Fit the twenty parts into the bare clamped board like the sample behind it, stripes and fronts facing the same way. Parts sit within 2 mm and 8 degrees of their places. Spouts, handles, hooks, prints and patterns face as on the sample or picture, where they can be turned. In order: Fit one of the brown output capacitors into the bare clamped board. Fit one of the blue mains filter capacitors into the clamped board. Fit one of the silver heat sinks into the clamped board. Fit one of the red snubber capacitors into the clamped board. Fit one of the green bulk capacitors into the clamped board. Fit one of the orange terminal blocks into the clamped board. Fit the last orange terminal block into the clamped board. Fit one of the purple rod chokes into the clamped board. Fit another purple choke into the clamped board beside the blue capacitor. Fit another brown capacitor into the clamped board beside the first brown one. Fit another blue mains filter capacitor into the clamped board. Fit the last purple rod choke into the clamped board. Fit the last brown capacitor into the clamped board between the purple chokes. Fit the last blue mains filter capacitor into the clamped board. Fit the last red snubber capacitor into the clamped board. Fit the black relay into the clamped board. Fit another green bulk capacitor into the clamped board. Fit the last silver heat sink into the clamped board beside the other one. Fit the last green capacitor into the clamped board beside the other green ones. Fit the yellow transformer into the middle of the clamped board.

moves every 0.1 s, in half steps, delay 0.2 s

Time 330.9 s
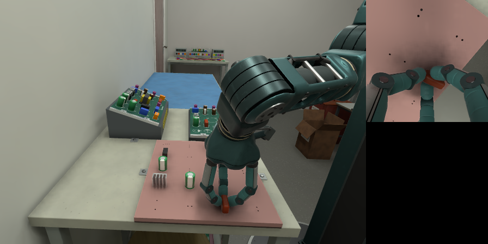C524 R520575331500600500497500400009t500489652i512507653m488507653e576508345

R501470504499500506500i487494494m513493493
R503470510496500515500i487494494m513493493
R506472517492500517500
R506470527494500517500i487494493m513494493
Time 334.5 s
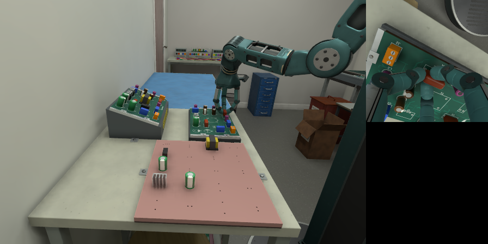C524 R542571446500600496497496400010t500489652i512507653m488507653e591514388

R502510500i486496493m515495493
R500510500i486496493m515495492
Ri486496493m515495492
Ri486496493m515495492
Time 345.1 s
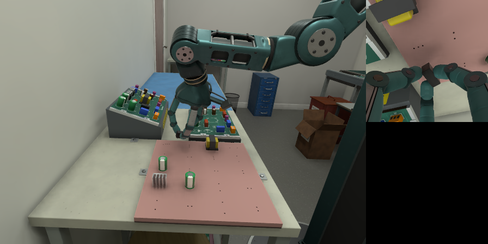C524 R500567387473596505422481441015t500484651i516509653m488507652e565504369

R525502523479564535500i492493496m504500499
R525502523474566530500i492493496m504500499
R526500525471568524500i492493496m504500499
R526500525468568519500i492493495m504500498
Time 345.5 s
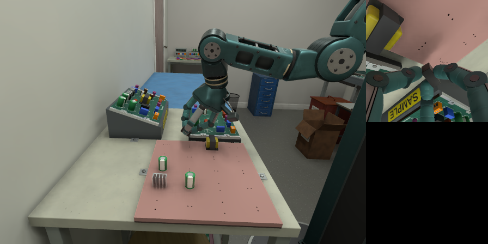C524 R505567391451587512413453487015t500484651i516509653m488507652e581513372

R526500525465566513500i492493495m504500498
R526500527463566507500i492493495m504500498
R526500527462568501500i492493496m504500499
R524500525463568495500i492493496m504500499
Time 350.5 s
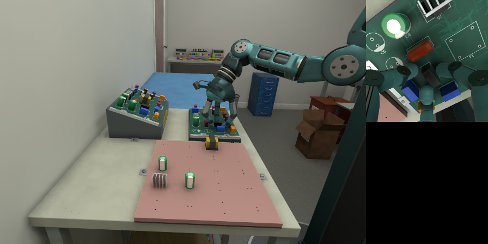C524 R530573417501600506590496544029t500477653i520512653m480512652e597517381

R500486500
R500474498
R492460489500496500500
R482452474498492498500
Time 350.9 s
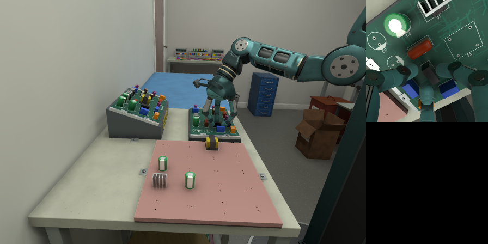C524 R530571417501600506590496544029t500477653i520512653m480512652e597517381

R463456449498482498500
R446466427498474498500
R433480412498468498500t500499500
R431494407496466501500
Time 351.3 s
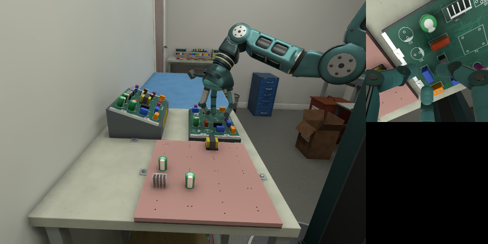C524 R525562409502600505585496553029t500477653i520512653m480512652e594516381

R430500405496466501500
R430500405496466501500
R431498407496466501500
R431500409496466501500
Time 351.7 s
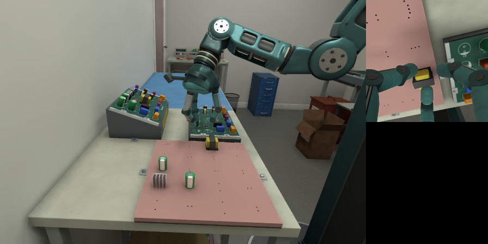C524 R509560388501600504568496573030t500476653i520512653m480512652e584513378

R436506414496468501500
R443514423496472501500
R453522436496478503500
R465530450496482503500
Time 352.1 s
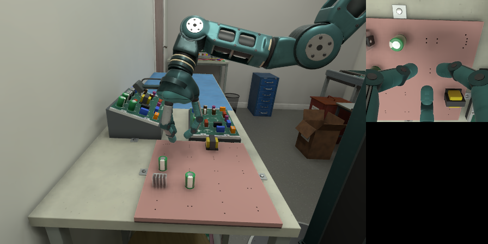C524 R493562366501600502546498589030t500476653i520512653m480512652e566504373

R480536470498490502500
R490536485498494502500
R495530495
R498522500500500500500
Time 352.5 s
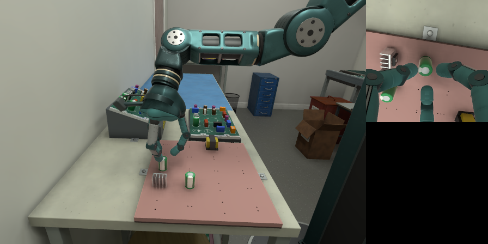C524 R488568359500600501538499593030t500476653i520512653m480512652e560500371

R500510500
hold
hold
Rt500501500i499500500
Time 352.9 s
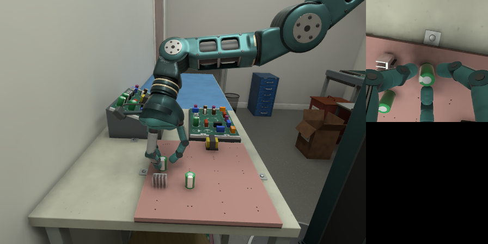C524 R487572358500600500537500593030t500476653i520512653m480512652e558498370

Rt500505500i495497500m504498500
hold
Rt500505500i495497500
Rt500505500i495497500m504498500
Rt500505500i495497500
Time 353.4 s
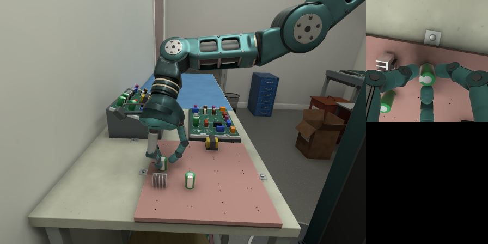C524 R487572358500600500537500593024t500480653i517510653m482510652e558498371

Rt500501499i498499499m501500500
Rt500511494i486492491m513493493
Rt500520488i474485481m524486483
Rt500526484i468482475m531482476
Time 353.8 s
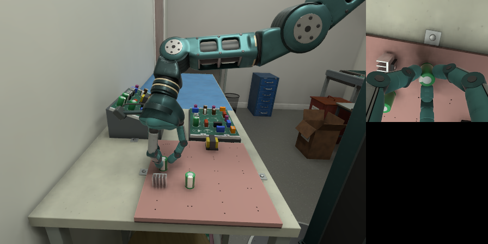C524 R487572358500600500537500593019t500482653i515509654m484509653e558498371

Rm530483477
R500492500
R500478502500498500500i470483477
R505468507500486500500
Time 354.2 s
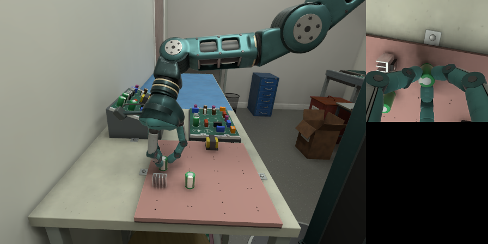C524 R487572358500600500537500593015t500484652i513508652m485508651e558498371

R512466516500470500500
R518472530500452502500
R524480539501436504500
R528490541504430512500
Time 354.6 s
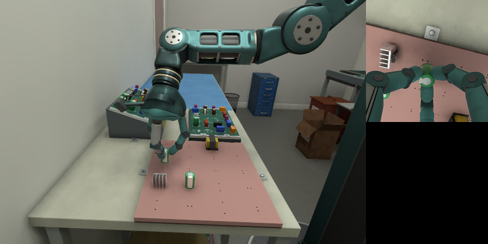C524 R489566360500600500526500597015t500484652i513508652m485508651e559499372

R530498540508430525500
R529500536511432533500
R529500534515436536500
R529502536523438537500
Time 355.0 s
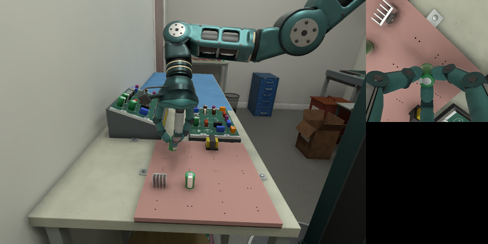C524 R495563370485599501470494595015t500484652i513508652m485508651e565503375

R527502537530440538500
R527502537535440534500
R527502537540440527500
R527500537545442520500
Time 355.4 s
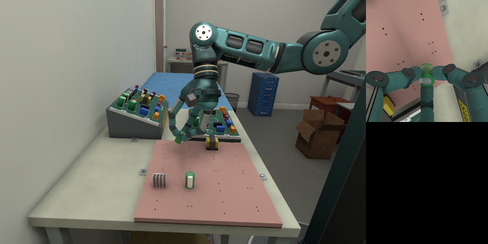C524 R500563378456590505436465568015t500484652i513508652m485508651e581512374

R528500539548442512500
R526502541548442499500
R526500541549442489500
R526500539548442481500
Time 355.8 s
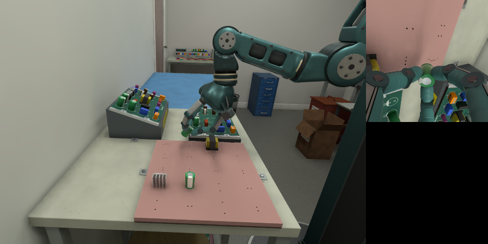C524 R506563386442581510423442526015t500484652i513508652m485508651e589516372

R524500539543442474500
R524498539536442465500
R522498539529442458500
R521500537520440457500
